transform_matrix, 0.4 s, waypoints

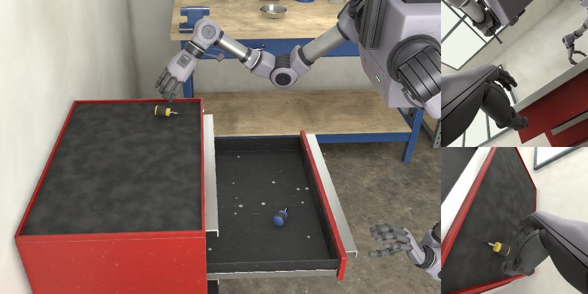R 636 -239 296, 38 -30 -87, 45 88 -11, 65, tips 15 7 124, 24 86 125, 5 89 125, -14 85 122, -36 87 109. L 76 241 57, 99 0 -11, -11 0 -99, 70, tips 15 -4 124, 24 -90 126, 5 -90 125, -15 -89 122, -37 -89 109. Base. Camera 542 1179 1039, -3 -82 -57, -100 4 0
right matrix: -0.805 0.454 0.382 0.636 0.357 0.885 -0.300 -0.239 -0.474 -0.105 -0.874 0.296; gripper: 0.065; thumb: 0.015 0.007 0.124; index: 0.024 0.086 0.125; middle: 0.005 0.089 0.125; ring: -0.014 0.085 0.122; little: -0.036 0.087 0.109
left matrix: -0.004 -0.106 0.994 0.076 -1.000 0.002 -0.003 0.241 -0.002 -0.994 -0.106 0.057; gripper: 0.070; thumb: 0.015 -0.004 0.124; index: 0.024 -0.090 0.126; middle: 0.005 -0.090 0.125; ring: -0.015 -0.089 0.122; little: -0.037 -0.089 0.109
base: 0.000 0.000 0.000

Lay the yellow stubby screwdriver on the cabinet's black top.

right matrix: -0.808 0.454 0.376 0.611 0.358 0.885 -0.299 -0.241 -0.469 -0.107 -0.877 0.314; gripper: 0.070; thumb: 0.015 0.004 0.124; index: 0.025 0.089 0.125; middle: 0.005 0.090 0.125; ring: -0.014 0.090 0.122; little: -0.037 0.089 0.109
left matrix: -0.003 -0.107 0.994 0.076 -1.000 0.002 -0.003 0.241 -0.002 -0.994 -0.107 0.057; gripper: 0.071; thumb: 0.015 -0.004 0.125; ring: -0.014 -0.089 0.122; little: -0.037 -0.089 0.108
